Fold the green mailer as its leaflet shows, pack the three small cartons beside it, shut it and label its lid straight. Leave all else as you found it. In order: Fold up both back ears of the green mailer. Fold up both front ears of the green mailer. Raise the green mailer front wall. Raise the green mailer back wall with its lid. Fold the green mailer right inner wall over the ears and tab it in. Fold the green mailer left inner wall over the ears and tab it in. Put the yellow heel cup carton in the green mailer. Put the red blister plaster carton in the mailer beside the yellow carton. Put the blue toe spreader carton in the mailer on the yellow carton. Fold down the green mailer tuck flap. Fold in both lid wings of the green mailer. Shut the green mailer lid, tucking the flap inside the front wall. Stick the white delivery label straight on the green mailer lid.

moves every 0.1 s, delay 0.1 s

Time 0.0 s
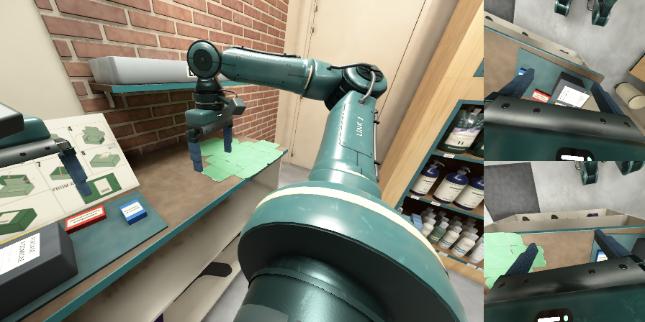C528 R483549344499600500451500413110e557506339 L427543291500600501450500413110e415500218 E440528

hold
R500497500 L500497500
R500490500e500490500 L500490500e500491500
R500482500e500482500 L500482500e500482500
R500478500e500478500 L500478500e500477500
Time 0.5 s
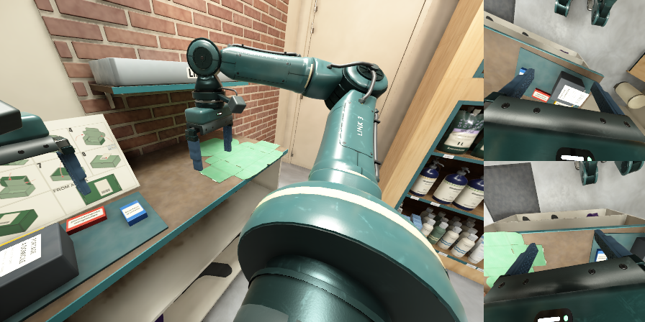C528 R483548344499600500451500413110e557506339 L427542291500600501450500413110e416500218 E440528

R500481500e500480501 L500481500e500479500
R500487500e500485501 L500487500e499485500
hold
R500499500 L500499500
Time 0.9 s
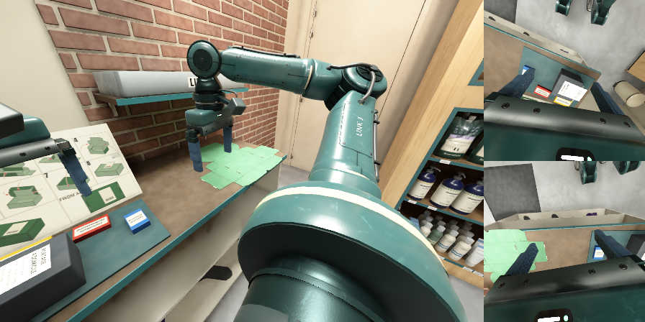C528 R483549344500600500451500413110e557507340 L427543291500600501450500413110e415500218 E440528

hold
hold
hold
hold
L499500501501501501500
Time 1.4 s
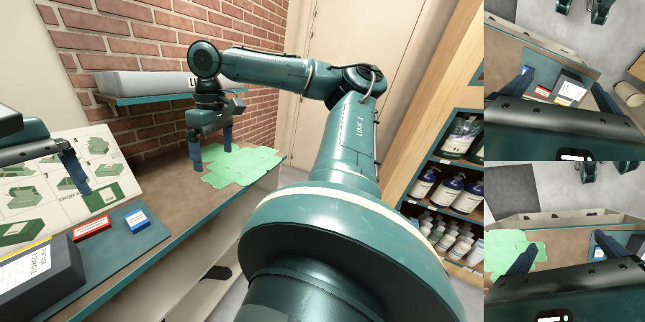C528 R483549344499600500451500413110e557506339 L427543291500600501450500413110e415500218 E440528

L496501503502502503500
L493501506503503505500
L490501508504504507500
L488500511506506510500
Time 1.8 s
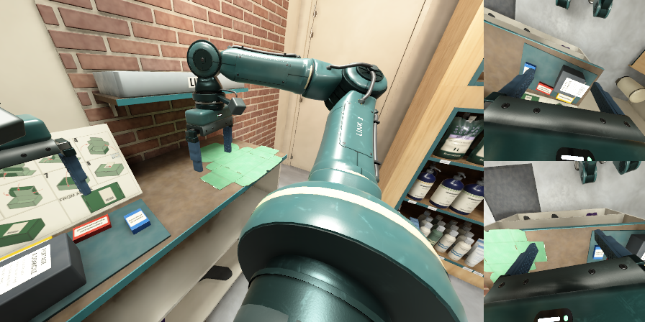C528 R483549344499600500451500413110e557506339 L425543293493600505446501416110e416500218 E440528

L484499513507508512500
L482497516508511515500
L480495519509513517500
L478492521509515520500
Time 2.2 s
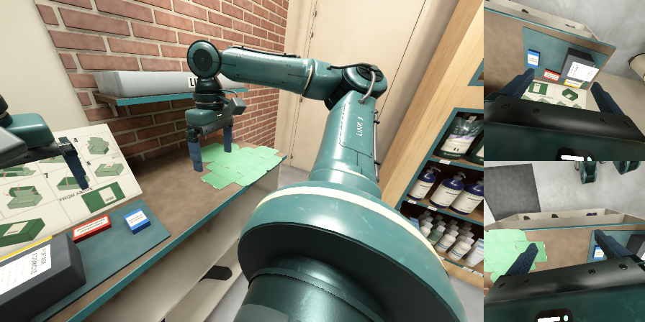C528 R483549344499600500451500413110e557506339 L419543299478596516436498423110e416499217 E440528

L478488523509518523500e504492496
L479483525509520526500e505491495
L482478527509523528500e504492495
L486475528507525530500
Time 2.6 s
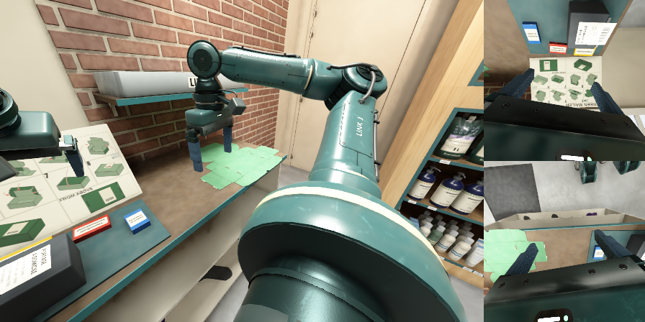C528 R483549344499600500451500413110e557506339 L410537309454581537421482441110e417496216 E440528

L491470530506528534500
L500468530504530536500
L509466529502532539500
L519467530501534541500
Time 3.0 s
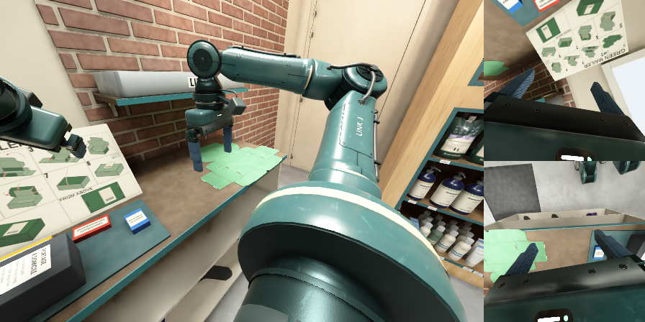C528 R483549344499600500451500413110e557506339 L408524321442550564421445473110e419494214 E440528

L530472532500537541500
L538479534499540540500
L543486532499541539500
L546493526500540539500e489513504
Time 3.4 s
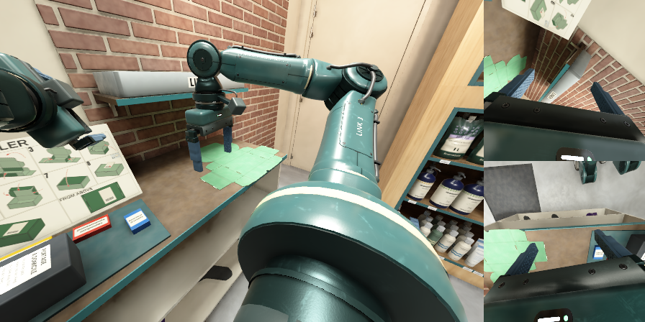C528 R483549344499600500451500413110e557506339 L424513336470519594469406510110e419493213 E440528

L549500518501539540500e487517505
L551506509502539541500e487517505
L551514500503540542500
L548519492505539543500
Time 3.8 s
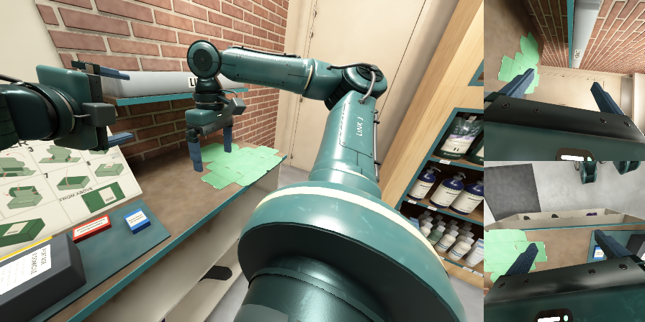C528 R483549344499600500451500413110e557507339 L442515341511513599526404510110e415498215 E440528

L542523487508538546500
L535524483511538551500
L525527481514537554500
L515531480514536554500
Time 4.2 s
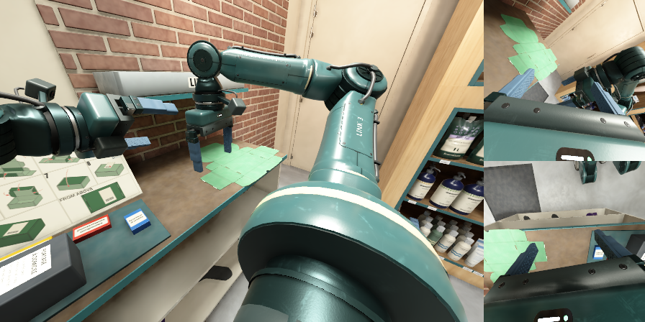C528 R483549344499600500451500413110e557507339 L459526334553527581580454463110e411505217 E440528

L504536480513535552500
L493539479511535550500
L483541478508534548500
L475540478505532545500e501504505
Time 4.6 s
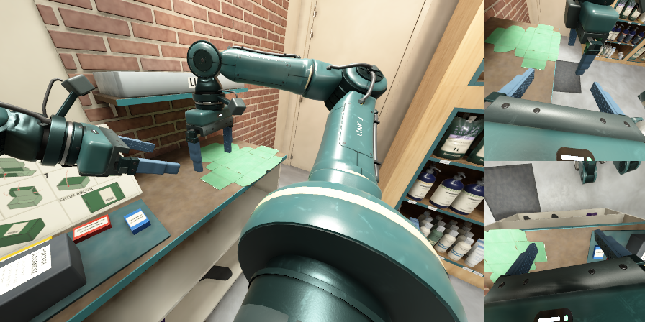C528 R483549344499600500451500413110e557507339 L457542325557557559560519422110e411508219 E440528

L469537479502530541500e500506505
L464533480500529538500e500506505
L461528480497527534500e500505504
L460523480495524531500e500504504
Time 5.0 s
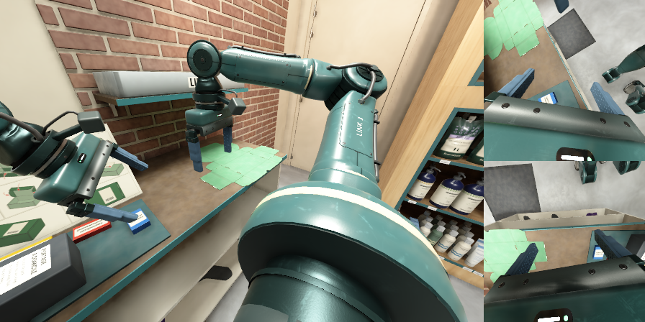C528 R483549344499600500451500413110e557506339 L443556317538584539506540408110e411510221 E440528

L460519481494522528500e501503504
L462515482493519524500e500504503
L464511484492516521500e501503503
L468507486492514518500e501503503
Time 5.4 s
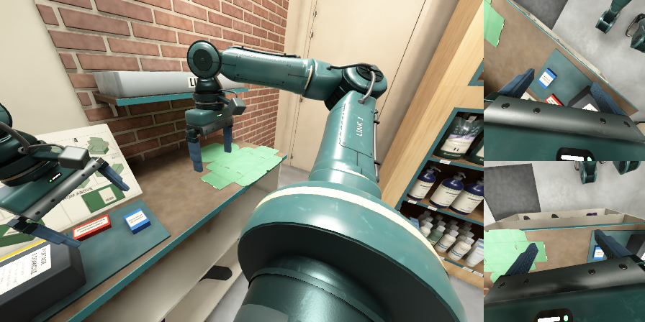C528 R483549344499600500451500413110e557506339 L427562309514596523467526409110e411512222 E440528

L473505487492512515500e501503503
L478503489493509511500e500503502
L483502491495506508500e500501501
L488501494496504506500
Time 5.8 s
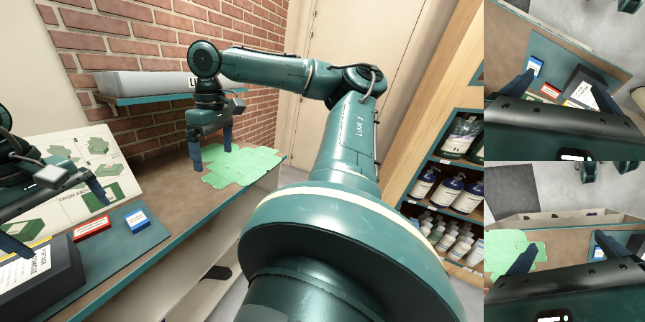C528 R483549344499600500451500413110e557506339 L417564305499599512451510413110e411513223 E440528

L493500496498503504500
hold
hold
hold
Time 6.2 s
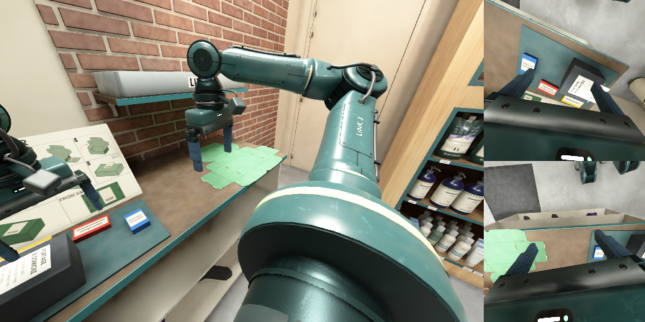C528 R483549344499600500451500413110e557506339 L415564304496599511449507415110e411512223 E440528

hold
R499501502501499501500
R496501505501498503500
R493502509502497505500e503502500
R491502512504495507500e504503500
R489502516506493509500e505505500
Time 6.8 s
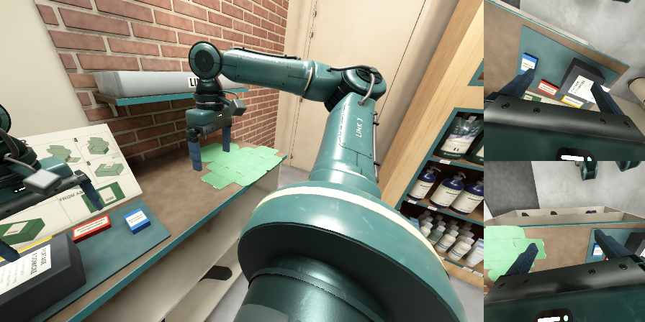C528 R481549347494600502454500411110e558508340 L415564304496599511449507414110e411512223 E440528

R485502520508491511500e506507501
R483501525510489512500e506508501
R481499529512487513500e506510502
R479497532515485514500e507512502
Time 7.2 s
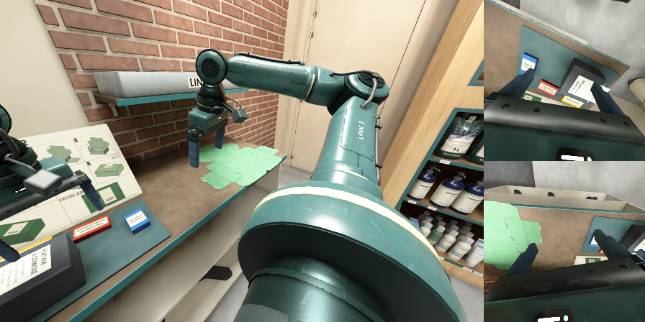C528 R475550356478597513467505406110e560511340 L415564304496599511449507414110e411512223 E440528

R477494534518484515500e507513502
R476491536522482515500e508516503
R476488537526480514500e507516503
R476484537529479513500e507517503
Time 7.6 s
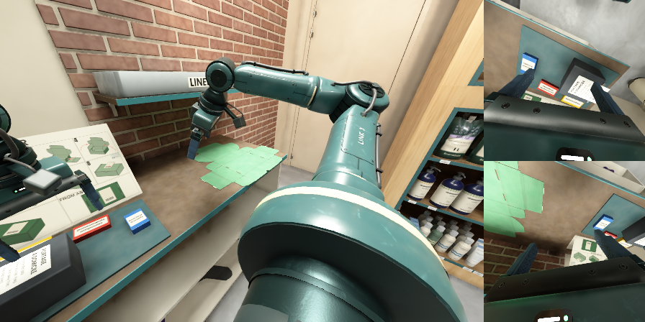C528 R465547370453584529488527404110e563517341 L415564304496599511449507414110e411512223 E440528

R475480535533478512500e506519504
R475476532537477511500e506520504
R475473527541477509500
R475471521545477508500
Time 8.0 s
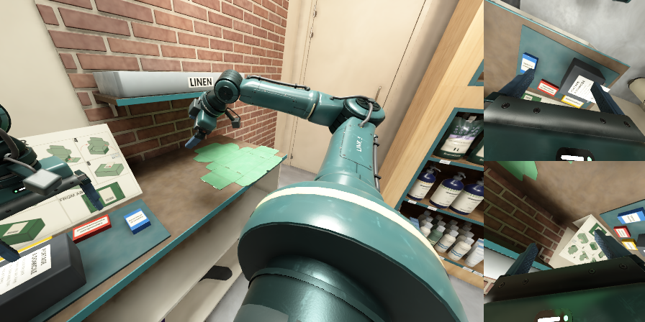C528 R456540382432560543507563423110e565523343 L415564304496599511449507414110e411512223 E440528

R475469513549478507500e499521506
R477470505551479506500e498522506
R478472496553480505500e496520506
R479474490555482505500e494521507
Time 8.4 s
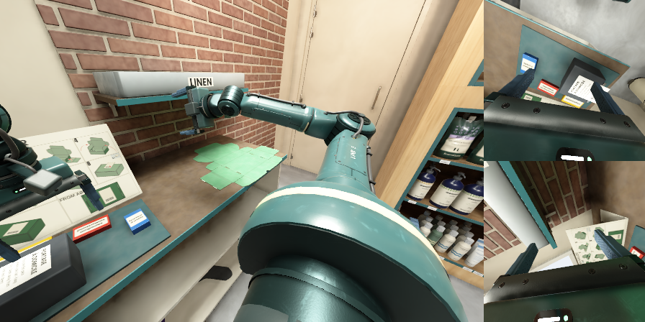C528 R445528388413520545515598484110e565532345 L415564304496599511449507414110e411512223 E440528

R481475483556484505500e492521508
R484474477558486506500e490519508
R488476471559487507500
R490481465559488506500
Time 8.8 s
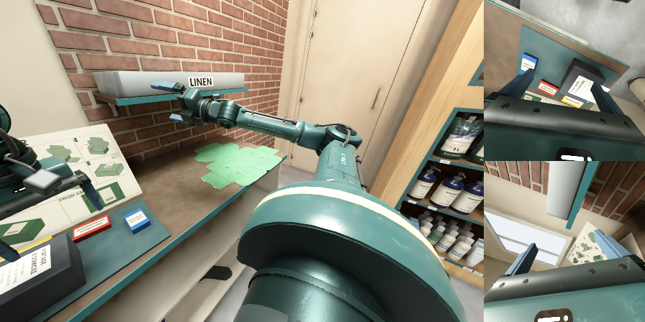C528 R437517381404484524502578563110e561540348 L415564304496599511449507414110e411512223 E440528

R491489460558489506500
R492499456557488505500e486508507 Le500500499
R492511455556488504500e485504507
R493521452561485503500e483503508
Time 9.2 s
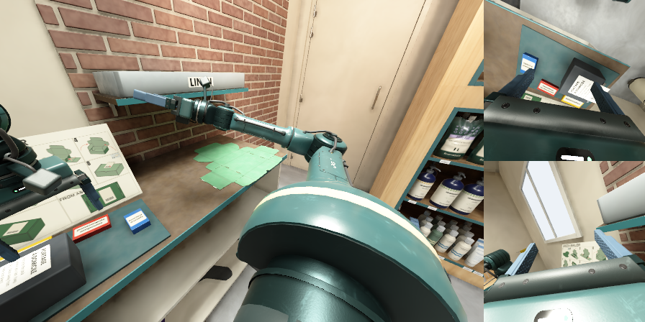C528 R433512363406471483483500598110e555545351 L415564304496599511449507414110e411512223 E440528

R494533457559484501500e482501507 Le500500499
R497541466554484499500e483499507
R499545473551484498500e484498506
R502550481549483496500e484496506
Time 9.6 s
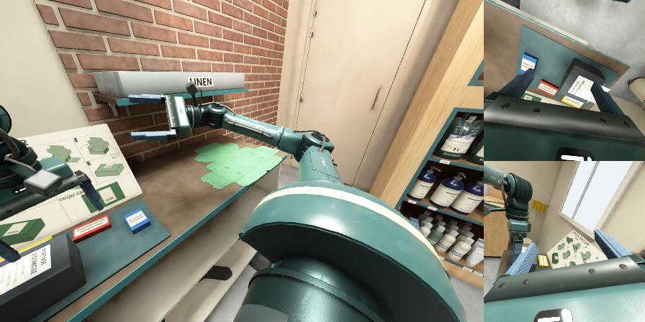C528 R431527346415500448464427558110e547546354 L415564304496599511449507414110e411512223 E440528

R506550491547482494500e484493505 Le499503500
R509549501544482492500e485493503
R512546509541482491500e485492503
R515541516537483490500e487490502
